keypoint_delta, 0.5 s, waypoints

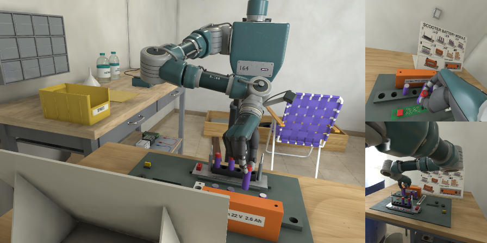R 177 321 544, 12 93 -35, -74 -15 -66, 6, tips 15 31 125, 15 60 126, 6 44 64, -10 42 57, -22 41 52. Base. Camera 1250, 1 35 94, 100 -4 0

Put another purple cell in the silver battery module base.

R510492572504498495524495495t501509498i502492498m500500500r500500500l500500500 B500500500
